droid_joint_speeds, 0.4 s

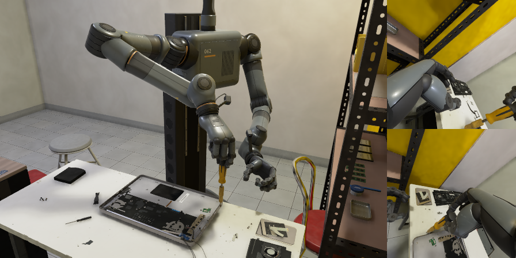R joints 58 103 -81 133 38 -49 85, 529 -343 174, 6 -3 -100, 97 -24 6, 6, tips 18 31 123, 25 62 124, 6 45 63, -14 43 56. L joints 23 3 -48 81 132 21 -19, 561 -226 81, 32 -95 -4, -94 -32 9, 40, tips 16 -18 123, 26 -75 124, 6 -75 124, -13 -40 67. Torso joints 608. Camera 1070 -865 582, -73 57 -38, 61 79 1

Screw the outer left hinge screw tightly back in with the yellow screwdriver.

[0.05, 0.04, 0.04, -0.02, 0.14, 0.04, -0.15, 1.00, 0.000, 0.000, 0.000, 0.000, 0.000, 0.000, 0.000, 0.000, 0.000, 0.000, 0.000, 0.000, 0.00, 0.00, 0.00, 0.00, 0.00, 0.00, 0.00, 0.58, 0.000, 0.000, 0.000, 0.000, 0.000, 0.000, 0.000, 0.000, 0.000, 0.000, 0.000, 0.000, 0.000]
